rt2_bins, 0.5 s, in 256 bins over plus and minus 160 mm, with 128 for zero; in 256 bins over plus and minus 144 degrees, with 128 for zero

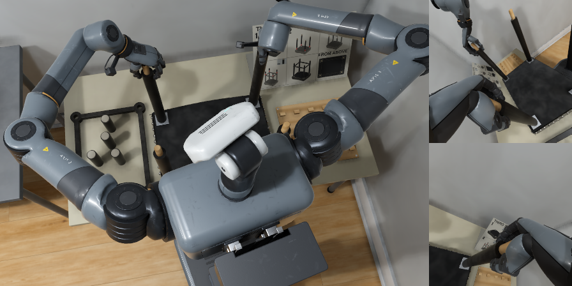R 485 -291 463, -11 4 -99, 87 -47 -12, 33, tips 17 22 124, 26 72 125, 6 71 125, -15 71 121. L 550 74 464, 2 11 -99, 17 98 11, 33, tips 16 -22 124, 26 -71 125, 6 -72 125, -15 -71 121. Base. Camera -111 105 1550, 32 -12 -94, -37 -93 0

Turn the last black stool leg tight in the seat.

0 128 128 128 128 128 151 213 129 146 123 127 119 125 128 125 126 129 124 128 127 127 128 128 128 151 213 130 111 123 128 136 125 128 131 126 129 130 128 128 128 128
